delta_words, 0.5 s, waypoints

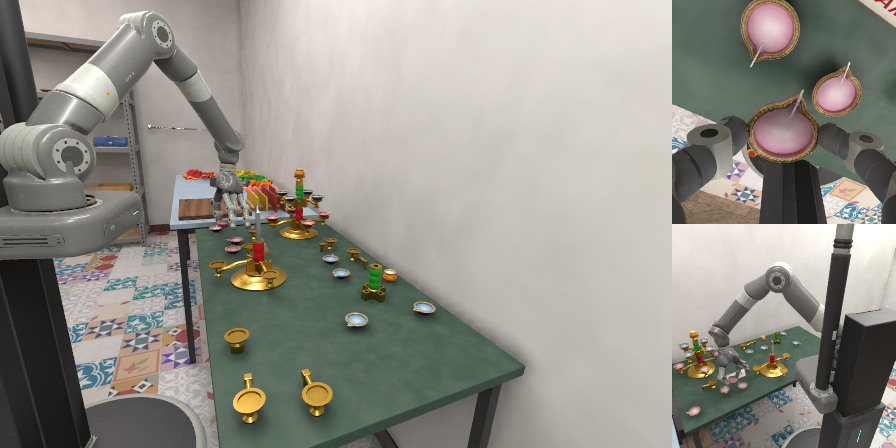R -397 340 1159, -7 99 -11, 78 -1 -63, 49, tips 0 -38 176, 30 98 175, 0 35 178, -30 97 175. Base. Camera 455, 1 28 96, 100 -5 0

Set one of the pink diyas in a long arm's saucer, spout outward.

R right 59 up 7 near 64 tipnear 1 ccw 44 close 15t500506498i500496501m500490498r500499501
